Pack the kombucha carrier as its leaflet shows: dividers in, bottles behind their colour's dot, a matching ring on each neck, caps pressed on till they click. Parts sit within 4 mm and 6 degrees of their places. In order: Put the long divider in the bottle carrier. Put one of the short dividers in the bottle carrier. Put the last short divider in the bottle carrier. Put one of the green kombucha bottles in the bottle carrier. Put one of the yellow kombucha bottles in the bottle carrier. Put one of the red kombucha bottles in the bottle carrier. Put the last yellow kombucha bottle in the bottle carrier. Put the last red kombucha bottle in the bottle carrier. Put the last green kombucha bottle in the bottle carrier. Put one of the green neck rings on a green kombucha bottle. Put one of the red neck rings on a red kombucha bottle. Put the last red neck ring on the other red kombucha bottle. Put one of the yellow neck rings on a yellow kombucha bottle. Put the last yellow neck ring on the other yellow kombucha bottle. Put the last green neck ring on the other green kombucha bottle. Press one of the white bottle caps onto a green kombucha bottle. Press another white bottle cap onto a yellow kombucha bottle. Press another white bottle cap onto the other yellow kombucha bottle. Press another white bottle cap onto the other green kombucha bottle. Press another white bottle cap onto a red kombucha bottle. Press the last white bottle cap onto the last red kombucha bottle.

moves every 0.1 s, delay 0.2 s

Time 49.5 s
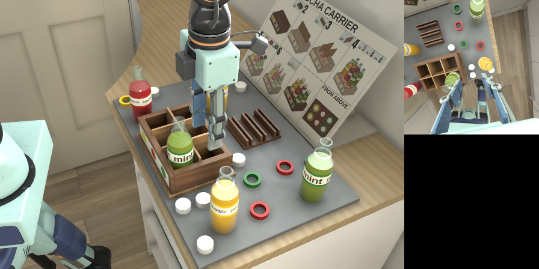C543 R504626389499600501543501410055e422524387

R506512491
R501507498
R500503500
hold
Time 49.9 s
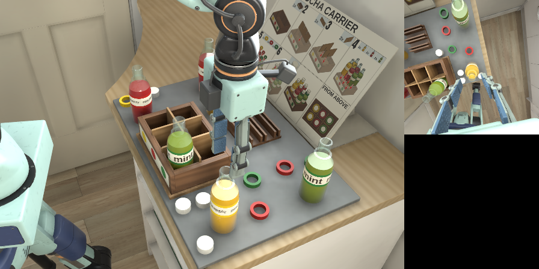C543 R511630379499600500543501410055e431526389

hold
hold
R500506500
R500512500
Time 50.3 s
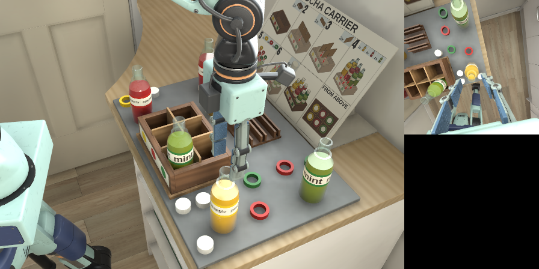C543 R511631379500600500543500410055e431526389

R500519500
R500523500
R500519500
R500512500
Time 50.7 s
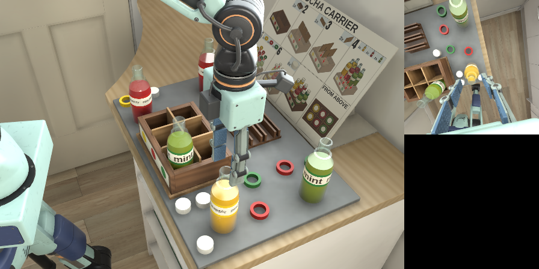C543 R511636379500600500543500410055e433527390

R500505500
hold
hold
hold
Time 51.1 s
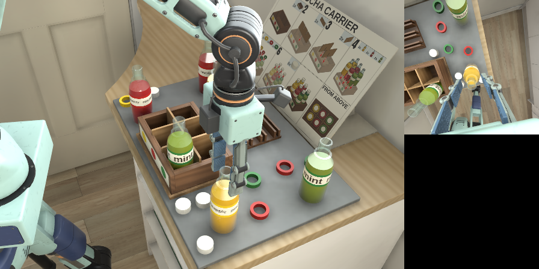C543 R511642379500600500543500410055e436528390

hold
R500500500500500500460
R500500500500500500460
R500500500500500500460
R500500500500500500464
hold
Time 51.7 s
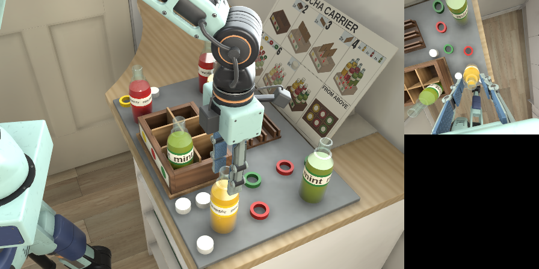C543 R511642379500600500543500410042e436528390

hold
hold
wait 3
R500492500
R500482500
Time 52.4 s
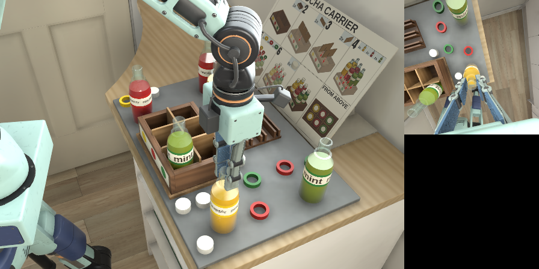C543 R511642379500600500543500410025e436528390

R501465504
R501453511
R502454525
R504463539
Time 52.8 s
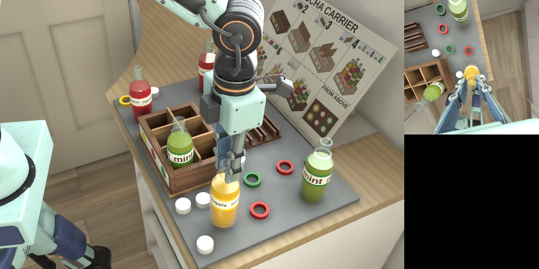C543 R511634379500600500543500410025e433527389

R505477550
R504487555
R500493556
R495493556
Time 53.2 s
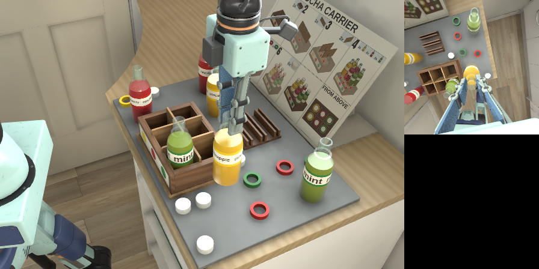C543 R513618395500600499543500410025e428525391

R484492553
R472492547
R460491539
R452492530
